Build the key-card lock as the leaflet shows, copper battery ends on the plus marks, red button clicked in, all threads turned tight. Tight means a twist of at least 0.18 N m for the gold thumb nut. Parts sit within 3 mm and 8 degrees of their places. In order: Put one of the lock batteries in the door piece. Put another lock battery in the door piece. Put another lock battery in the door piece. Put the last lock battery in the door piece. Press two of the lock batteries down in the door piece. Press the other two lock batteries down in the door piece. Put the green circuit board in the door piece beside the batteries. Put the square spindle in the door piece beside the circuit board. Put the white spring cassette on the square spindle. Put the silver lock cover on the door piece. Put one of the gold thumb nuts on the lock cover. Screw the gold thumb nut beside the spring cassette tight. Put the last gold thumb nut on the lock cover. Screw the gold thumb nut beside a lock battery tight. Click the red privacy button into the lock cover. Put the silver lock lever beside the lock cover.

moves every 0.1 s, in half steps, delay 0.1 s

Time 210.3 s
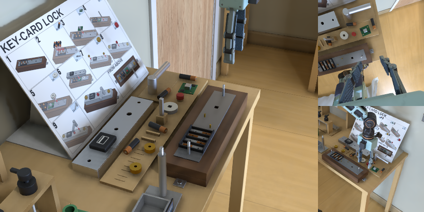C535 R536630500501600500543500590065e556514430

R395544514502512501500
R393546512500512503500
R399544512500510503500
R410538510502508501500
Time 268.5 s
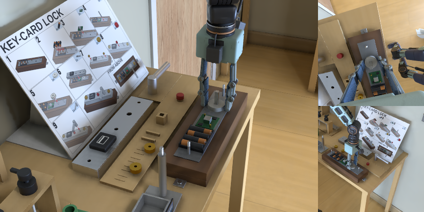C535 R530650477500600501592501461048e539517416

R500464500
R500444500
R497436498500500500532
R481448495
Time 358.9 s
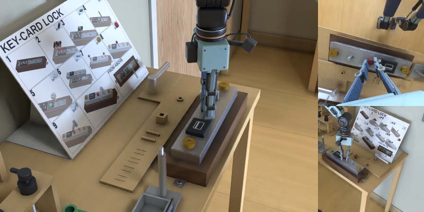C535 R523645461500600500511500401020e528520394

R500500500
R500498500
hold
hold
R500496500500500500510
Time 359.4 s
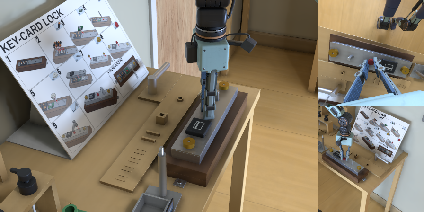C535 R523645461500600500511500401020e528519393

R500496500500500500508
hold
hold
R499492502
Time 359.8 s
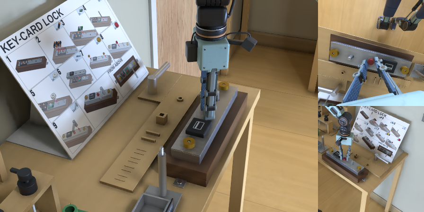C535 R523645461500600500511500401028e528519393

R499474502
R491464511500496500512
R480468528500488500500
R467482551500474500500e489518527
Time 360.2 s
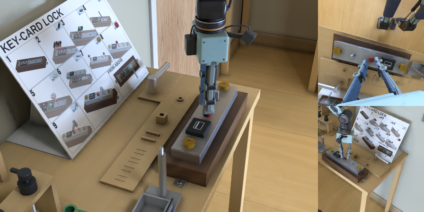C535 R521639463500600500514500401030e530517393

R451494571499456502500
R441500584499442502500
R434500593499434502500
R429500599500428503500
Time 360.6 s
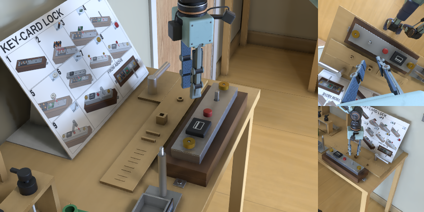C535 R510637479500600499548500412040e526526407

R431502601499428504500
R434502596499434504500
R443502582500446503500
R453508565500460503500
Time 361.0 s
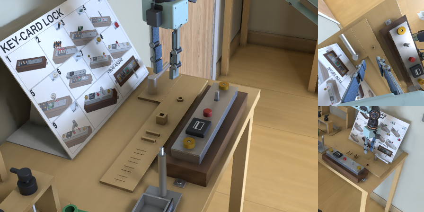C535 R495637500499600497585499447040e526540427

R468522544500478503500
R482528526500490503500
R491524508
R496514502
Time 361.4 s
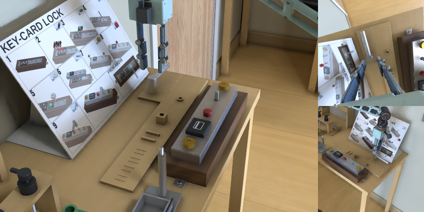C535 R490642508499600496592499461040e526549434

hold
R500502500
hold
hold
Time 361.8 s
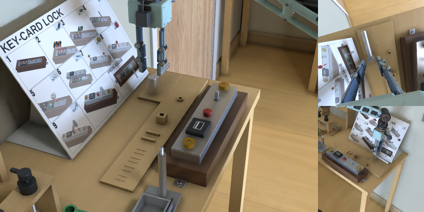C535 R489643509498600497592500461040e526549434

R500514500
R502526501499502502500
R500530503
R500524503
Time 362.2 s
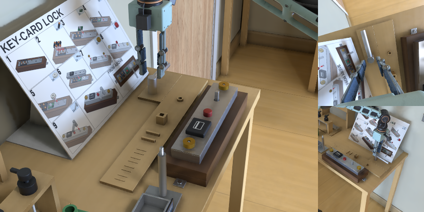C535 R489647509498600496592501460040e526551435

R500520500
R501520498
R500520500
R500516500
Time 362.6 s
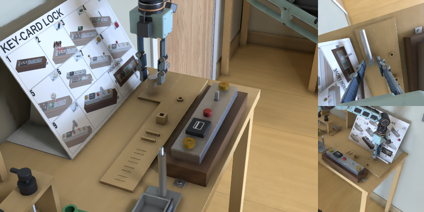C535 R489651509498600496592501460040e526554436

R500508500
hold
hold
R500500500500500500477
hold
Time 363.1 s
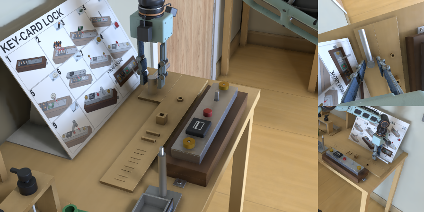C535 R489653509498600496592501460040e526554436

hold
hold
hold
hold
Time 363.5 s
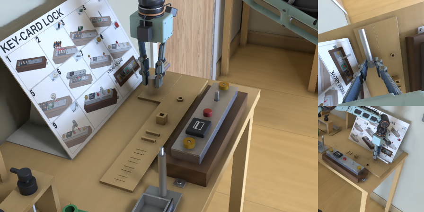C535 R489653509498600496592501460025e526554436

hold
hold
R500482500e497496495
R500462500
R501446498
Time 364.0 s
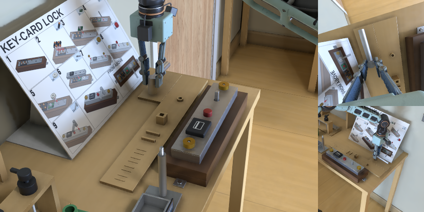C535 R489650509498600496592501460025e525552435

R508440493500504500500
R521448483500518500500
R535460472501534498500
R544474464501548498500
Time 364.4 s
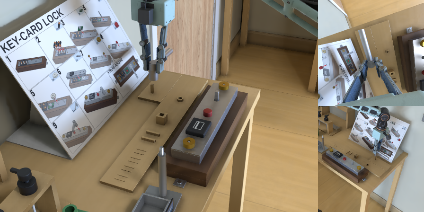C535 R493639506497600497587501451025e527542429

R547480460501558498500
R548482462500562497500
R548482462500562497500e494468452
R548482462500562497500
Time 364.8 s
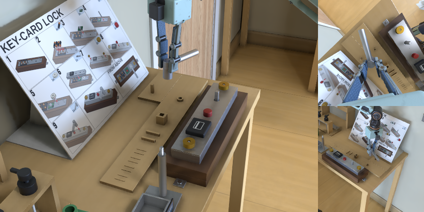C535 R503635498497600499558501419025e526532418

R548482462500560497500
R550482463501562496500
R548482462501560496500
R547482460500560497500
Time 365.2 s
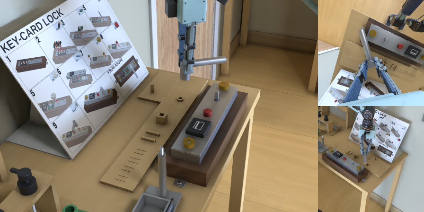C535 R514631489498600501515501401025e527525408

R548482462498562499500
R548484462497556498500
R548486462498548496500e499488463
R540498468500532497500e497496472
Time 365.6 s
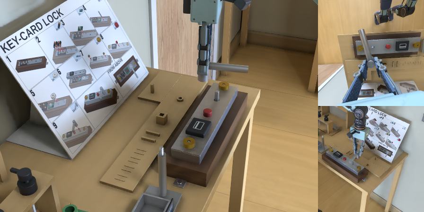C535 R525627481499600501471500404025e528520399

R527514478498516499500e497500488
R514520488498506499500e496504499
R504516498e495506503
R500510500e498504503
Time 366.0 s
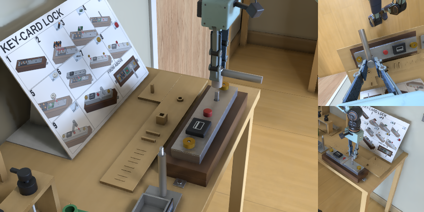C535 R530630477500600500460500408025e527521398

hold
hold
R500504500
R500508500498500499500
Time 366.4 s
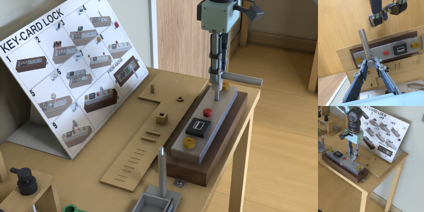C535 R530631477500600500460500408025e527521398

R500508500
R499508502
R500508500
R500506500
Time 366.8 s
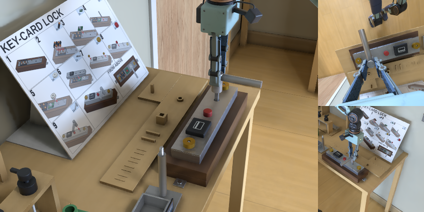C535 R530633477501600500460500408025e526522399

R500504500
hold
hold
hold
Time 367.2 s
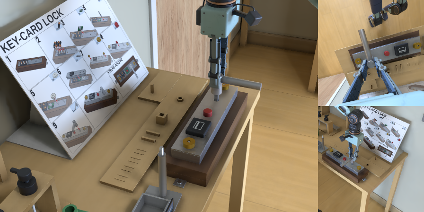C535 R530634477500600500460500408025e526523400

R503512500502500504500
R503526500504500508500
R503526500504500508500
R501518498
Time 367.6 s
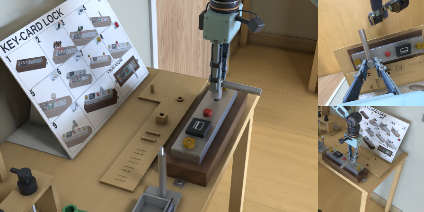C535 R530638477496600501460500408025e527522401

R499508502500500503500
hold
R500500500
hold
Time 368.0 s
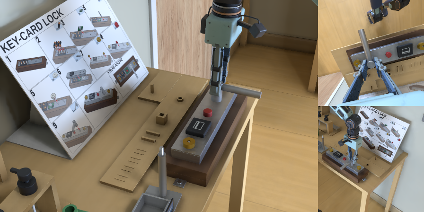C535 R530639477495600502460499408025e527522402

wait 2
R498500499500500500507
hold
R500500500500500500510
R500500500
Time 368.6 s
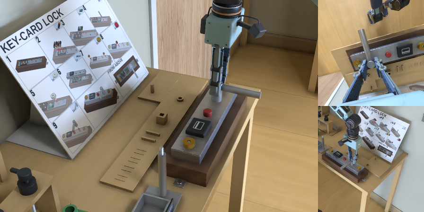C535 R530639477495600502460500408031e527522402

hold
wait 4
R500500500500500500493
hold
hold
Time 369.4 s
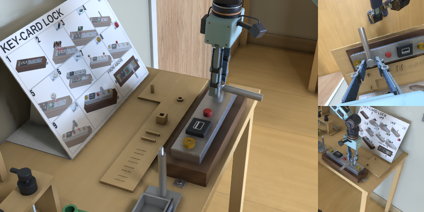C535 R530639477495600502460499408028e527522402

R500500500500500500512
hold
hold
hold
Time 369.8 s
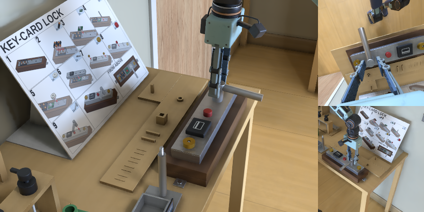C535 R530639477495600502460499408040e527522402

R500498500
R500484500
R500466500500500500540
R501442498500500500540
R505424494500500500540
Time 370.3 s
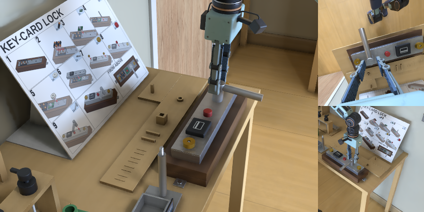C535 R530634477495600502460500408046e530518399

R512414482500500500540
R520412468500500500536e539456447
R529420457
R531426451
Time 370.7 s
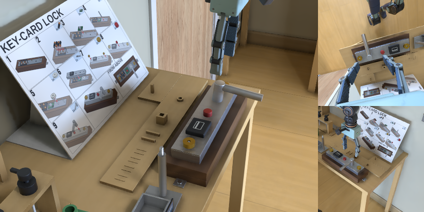C535 R533615472494600502460500408099e539509388

R529440457
R523454465
R516472477
R507486488
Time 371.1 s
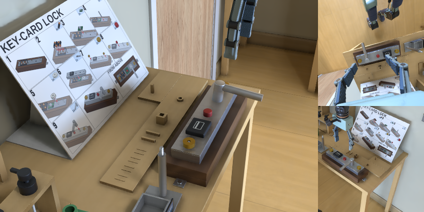C535 R539603463494600502460500408100e548503379

R502494497
hold
R500500500
hold
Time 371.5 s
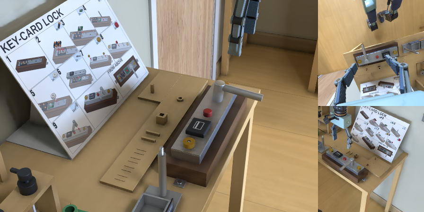C535 R540602462495600502460500408100e548503378

hold
hold
hold
hold
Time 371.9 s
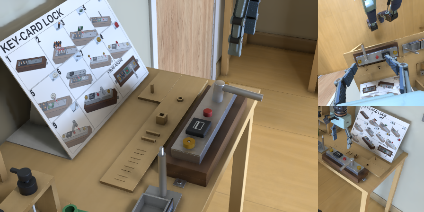C535 R540602462495600502460500408100e548503378

hold
hold
hold
hold
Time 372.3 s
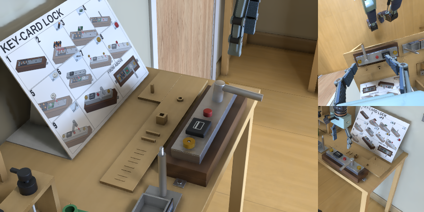C535 R540602462495600502460500408100e548503378

done
